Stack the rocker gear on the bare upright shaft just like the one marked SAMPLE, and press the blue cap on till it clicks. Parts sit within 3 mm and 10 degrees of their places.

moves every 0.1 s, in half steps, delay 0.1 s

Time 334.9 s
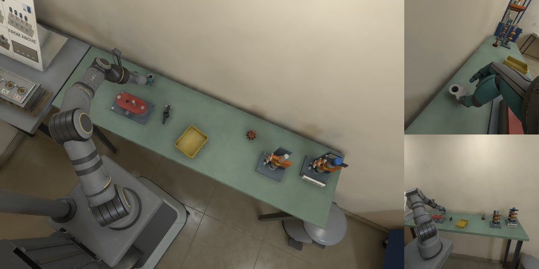C571 R461757396519587546592500461025t513513604i512566605m505536562e426680314

R508508513
R515518528
R519534536498502499500
R517540532t500503500i500497500
R512540521t500505500i500495500
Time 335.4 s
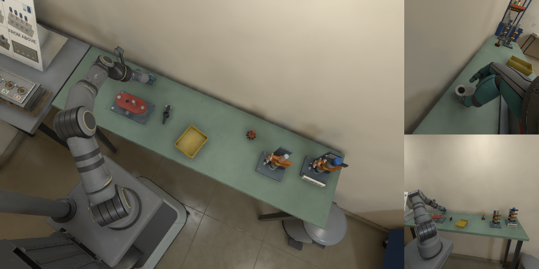C571 R463761401520587545592500460025t513513604i512566605m505536562e427684318

R506530512i500495500
R504518505t500504500i500494500
Rt500504500i500494500
R501500498t500504500i500494500
Rt500504500i501494500
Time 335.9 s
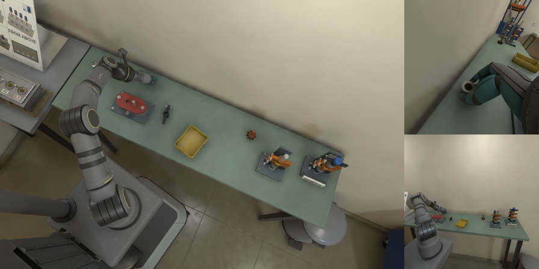C571 R464767403520587545592500460015t513519604i512558606m505536562e427690321

Rt500504499i501495498
Rt501512497i502488496m500500498
Rt502519494i503481493m500500497
Rt502520494
Ri503480493m500500497
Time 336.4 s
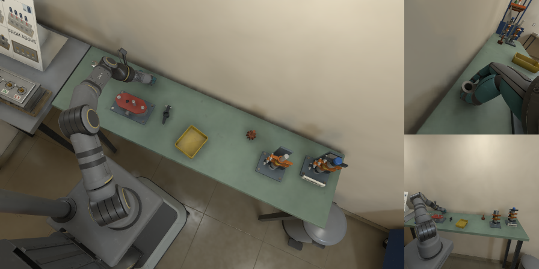C571 R464767403520587545592500460013t513521604i513556605m505536560e427690321

R503496500
R503482500m500500497
R505466496t502520494
R514452488500498500500
R527446473500496500500m500500498
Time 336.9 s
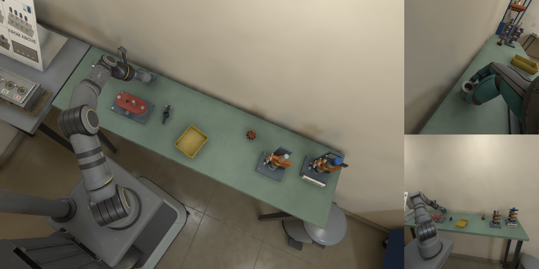C571 R464763403520587545592500460013t513521604i515555605m505536556e428688321

R549450452500496500500
R569456431500496500500
R584468417500502500500i501481493m500501498
R588476411500508500500
R587488410499522502500
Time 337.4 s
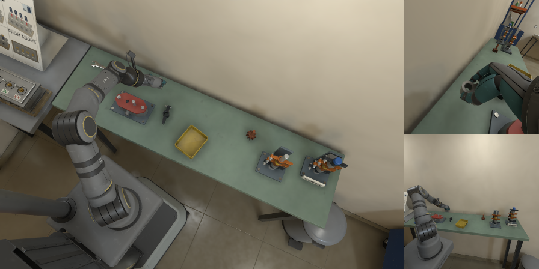C571 R477753390519587546592500462013t513521604i513555605m506537554e431675311

R583496415499532502500
R574506425500540500500
R563510437500544500500
R551516443498544499500
R545520451498544499500
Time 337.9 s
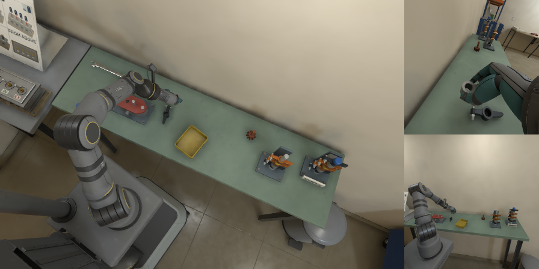C571 R494754372530587540579500439013t513521604i512555605m506537553e435670307

R539526456500542500500
R534530463500538500500
R525538471500530500500
R518546481499520502500
R510544490499510502500
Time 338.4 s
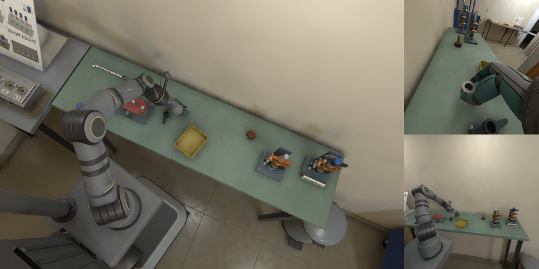C571 R502760364540587529559500419013t513521604i512555605m506537553e437674313

R505536496
R501520498500502500500
hold
hold
hold
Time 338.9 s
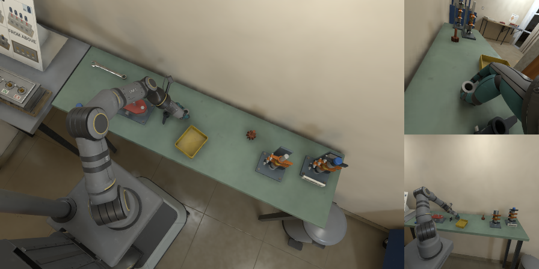C571 R502767363541587528556500417013t513521604i512555605m506537553e437679316

Rt501510498i502490498
Rt499500500i500499500
Rt500499500i500501500
Rt500498500i500501500
Rt500498500i500502500
Rt500498500i500502500
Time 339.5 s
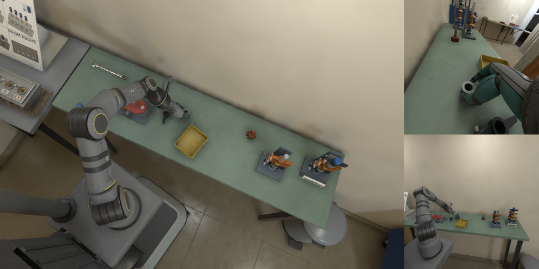C571 R502766363541587528556500417016t513518605i512557605m506537553e437679316

Rt500496500i500505500m500499503
Rt500497500m500499506
Rt500499500m500499507
Ri500502500m500500505
R501492498500498500500m500500504
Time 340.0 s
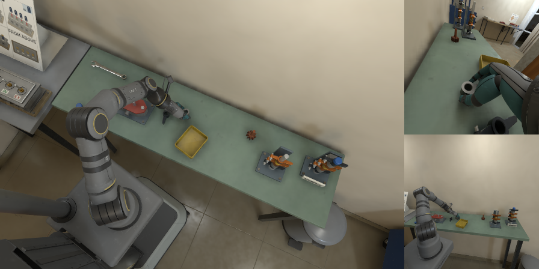C571 R502766363541587528556500417022t513515605i512562605m506536558e437679316

R500478497e505482486
R498466496500490500500
R499460494500480500500
R499462494500464500500t500498500i500502500
R501464496500450500500
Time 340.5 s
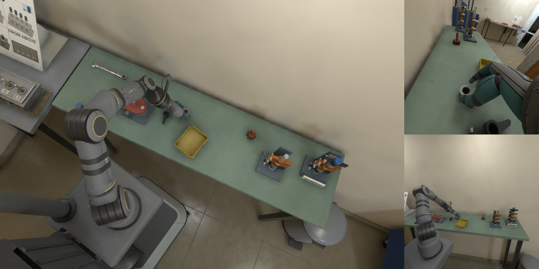C571 R502762362539587530560500420022t513515605i512564605m506536562e437674313

R502470497498440503500
R504474498495434504500
R506478499491432506500
R507480500487432505500
R509482501485432504500
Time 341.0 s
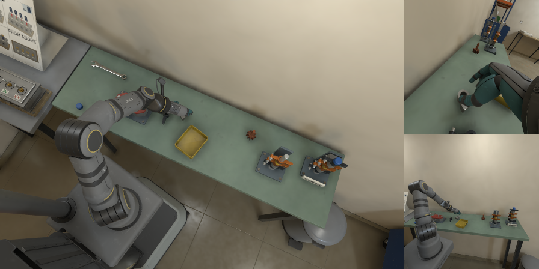C571 R502755362521589541589500455025t513514605i512565605m506536562e439664300

R510486503485432504500
R509488504483432503500
R509488504484434501500
R509488504484432498500
R509490504487432498500
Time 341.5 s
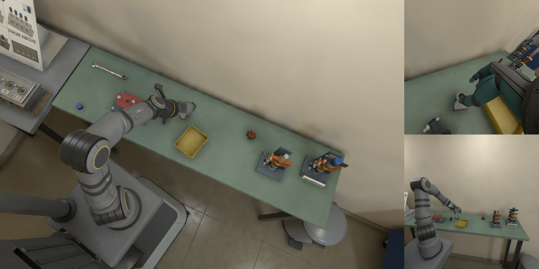C571 R502752363498594535600500505025t513513605i512565605m506536562e446659291

R509492504490436497500
R507492505494446498500
R506494502497454498500
R506496502498458499500
R506498502500460500500
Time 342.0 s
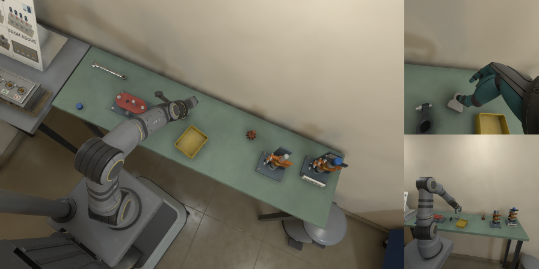C571 R503751364486596524587500549025t513513605i512565605m506536562e455658285

R506498502500460500500e561506470
R505498503502462501500
R507498505503458502500
R508498506505448506500e598534449
R511496505506438509500e615552442
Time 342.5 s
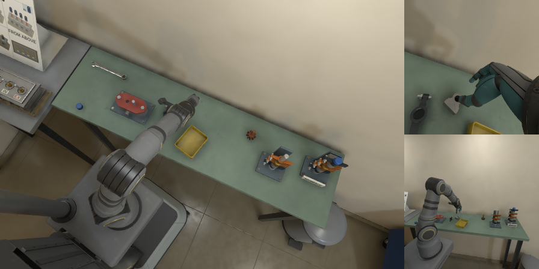C571 R504750364480596518569500573025t513513605i512565605m506536562e469659279

R511496505508432513500e621570444
R511496505508432516500
R511500505507432517500
R510504507504432518500
R510506507502430518500
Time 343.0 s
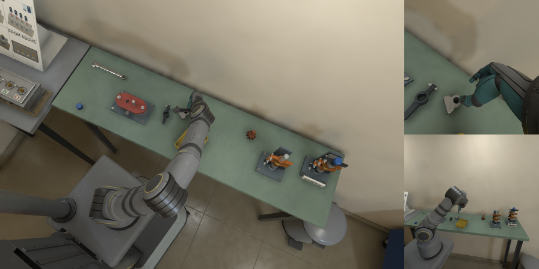C571 R505749365464593509526500597025t513513605i512565605m506536562e493673268

R510508507500430517500
R507510507500432514500
R504512508497434510500
R501516506497436508500
R499518504497442505500
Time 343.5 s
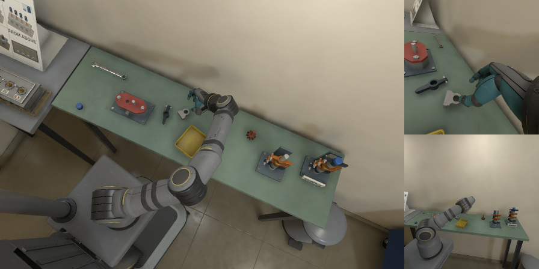C571 R507751366454588488473500596025t513513605i512565605m506536562e505693279

R497524500498454503500
R494522498499470502500
hold
hold
R500500500
